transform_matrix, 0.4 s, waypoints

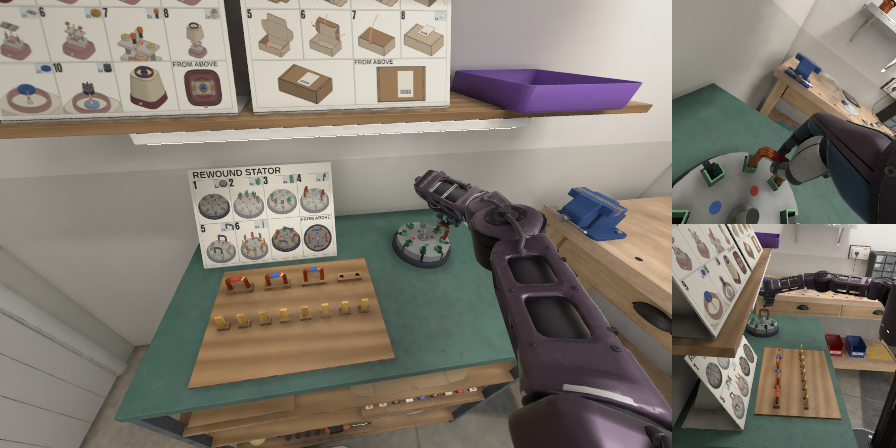R 640 -427 964, 16 -8 -98, -6 -100 7, 1, tips 13 30 104, 13 49 106, 6 37 55, -8 35 49, -18 34 44. Base. Head -7 39. Camera 137 -14 1418, 77 -10 -64, -13 -99 0
matrix: 0.986 -0.061 0.155 0.640 -0.050 -0.996 -0.076 -0.427 0.159 0.067 -0.985 0.964; gripper: 0.001; thumb: 0.013 0.030 0.104; index: 0.013 0.049 0.106; middle: 0.006 0.037 0.055; ring: -0.008 0.035 0.049; little: -0.018 0.034 0.044
base: 0.000 0.000 0.000
head: -0.127 0.687

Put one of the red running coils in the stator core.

matrix: 0.985 -0.061 0.160 0.641 -0.060 -0.998 -0.013 -0.426 0.161 0.003 -0.987 0.941; gripper: 0.000; thumb: 0.012 0.034 0.104; index: 0.014 0.043 0.104; little: -0.017 0.034 0.045
head: -0.125 0.689
